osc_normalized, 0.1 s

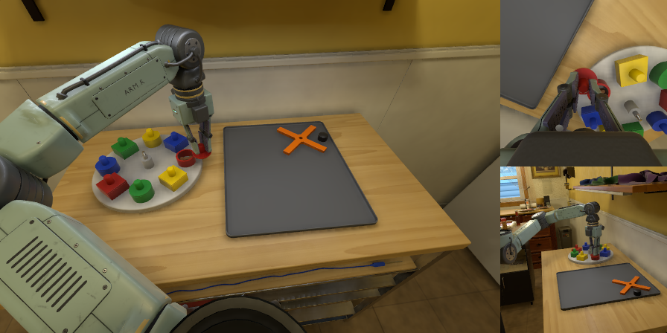R 715 64 956, 0 0 -100, -53 85 0, 17. Base. Head -7 45. Camera 236 -10 1347, 70 -9 -71, -13 -99 0

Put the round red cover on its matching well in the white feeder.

[0.016, 0.065, -0.014, -0.005, 0.004, -0.001, 0.76, 0.000, 0.000, 0.000, 0.000, 0.000]
